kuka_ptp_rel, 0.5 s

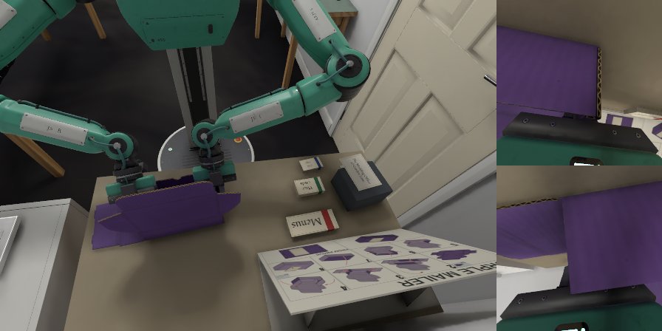R joints 65 47 -101 114 5 -62 93, 609 -191 37, 78 6 -62, -8 100 0, 14. L joints 73 19 -107 104 26 -78 103, 591 18 25, 66 2 -75, -3 100 0, 9. Torso joints 656. Base. Camera 887 5 670, -53 16 -83, 22 98 4

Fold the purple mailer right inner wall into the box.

R: PTP_REL {A1 13.37, A2 6.98, A3 -1.41, A4 1.70, A5 34.84, A6 2.58, A7 -20.94}
L: PTP_REL {A1 -0.08, A2 -0.02, A3 -0.04, A4 -0.08, A5 -0.09, A6 0.05, A7 0.04}
L: GRIP(7.3)
SET_torso({t1 1.0})
